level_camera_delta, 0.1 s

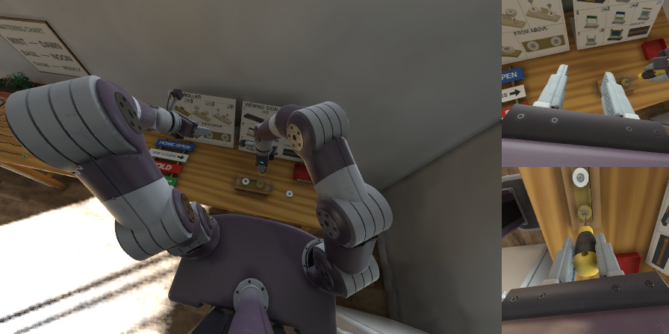R 50 653 398, 0 100 -1, 14 0 99, 31. L -194 472 458, 39 74 54, 81 0 -58, 50. Base. Camera 880, 0 86 52, 100 0 0

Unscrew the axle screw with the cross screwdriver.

R499505499500479500491 L500500500500500500500 B500500500
